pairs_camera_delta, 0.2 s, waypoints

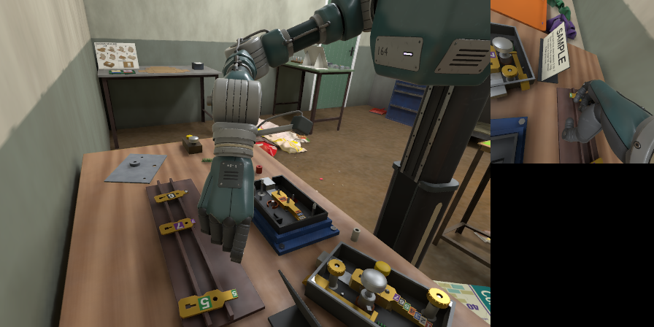R -9 127 416, -1 86 50, -9 50 -86, 22, tips 16 21 107, 17 73 108, 6 43 74, -10 40 66, -22 39 59. Base. Camera 361, 4 -89 -45

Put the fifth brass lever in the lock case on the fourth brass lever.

position x=-25 y=+21 z=-37 rotation rx=-2.0 ry=-13.1 rz=-5.3 grip=+1 thumb thumb_x=+0 thumb_y=+0 thumb_z=+0 index index_x=+0 index_y=+0 index_z=+0 middle middle_x=+0 middle_y=+0 middle_z=+0 ring ring_x=+0 ring_y=+0 ring_z=+0 little little_x=+0 little_y=+0 little_z=+0 | base forward=+0 left=+0 turn_left=+0.0
